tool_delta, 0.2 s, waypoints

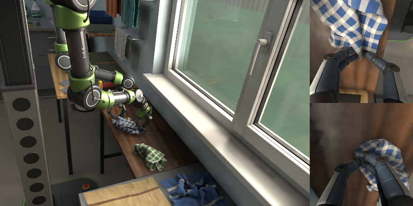R 12 808 1154, 0 100 0, -84 0 -54, 0, tips 0 9 139, 12 -5 142, -12 -6 142. L -147 801 1250, 7 100 2, -94 7 -34, 19, tips 0 19 145, 12 -17 146, -12 -18 147. Base. Camera 822, 5 48 88, 99 -10 0

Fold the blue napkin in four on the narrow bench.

R500500501t500517487i500486491m500486492 L500500500500500500501t500500500i500500500m500500500 B500500500
